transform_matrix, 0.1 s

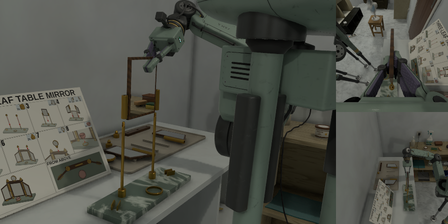R 566 30 360, -33 72 -61, 91 40 -1, 8. Base. Camera -202 530 428, 78 -59 -21, -59 -81 5
matrix: -0.239 0.915 -0.325 0.566 0.561 0.404 0.723 0.030 0.793 -0.009 -0.609 0.360; gripper: 0.008
base: 0.000 0.000 0.000

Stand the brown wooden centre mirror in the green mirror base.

matrix: -0.239 0.913 -0.330 0.569 0.558 0.408 0.723 0.031 0.794 -0.012 -0.607 0.353; gripper: 0.000
